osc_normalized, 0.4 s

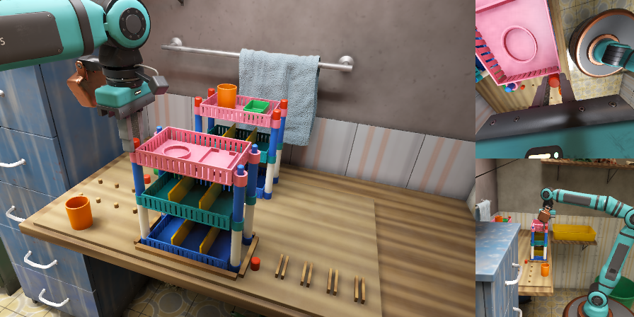R 475 -44 280, 1 0 -100, -97 -24 -1, 20. Camera 111 -514 563, 75 46 -48, 55 -84 5

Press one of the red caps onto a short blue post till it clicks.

[0.010, 0.000, 0.046, 0.004, 0.004, 0.001, 0.36]
